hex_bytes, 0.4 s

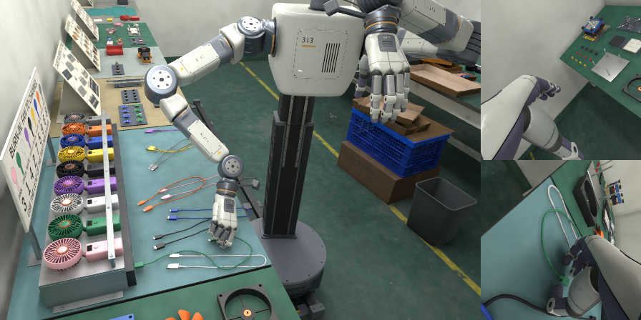R -32 792 786, -40 91 -13, 32 0 -95, 20, tips 17 22 106, 17 71 107, 6 43 74, -10 41 66, -22 39 60. L 277 293 691, 0 100 0, -4 0 100, 96, tips 15 12 123, 21 -106 124, 4 -106 125, -13 -107 122, -28 -104 102. Base. Camera 791, 3 54 84, 100 -5 0

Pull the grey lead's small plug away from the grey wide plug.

6FC7FD56C800800800EF181187E7E281E7807D78098027E18018007D88087FA7DF800800800800800800000800800800800800800800800800800800800800800800800800800
